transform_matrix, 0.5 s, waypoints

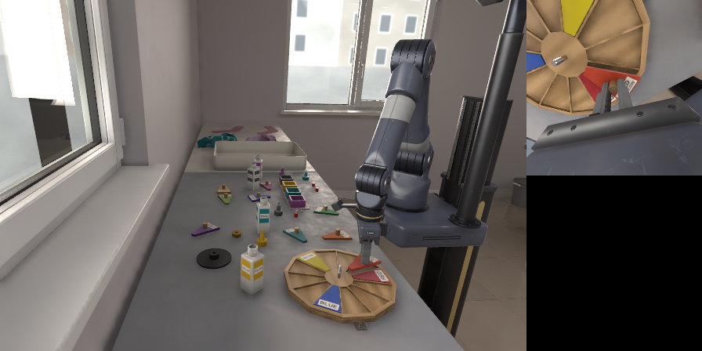R 312 279 51, -6 -3 -100, -31 -95 4, 14. Base. Camera 678 1009 531, -11 -94 -32, -99 10 3
matrix: 0.950 -0.307 -0.055 0.312 -0.309 -0.951 -0.027 0.279 -0.044 0.043 -0.998 0.051; gripper: 0.014
base: 0.000 0.000 0.000

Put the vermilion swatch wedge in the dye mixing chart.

matrix: 0.950 -0.307 -0.055 0.313 -0.309 -0.951 -0.027 0.278 -0.044 0.043 -0.998 0.048; gripper: 0.000
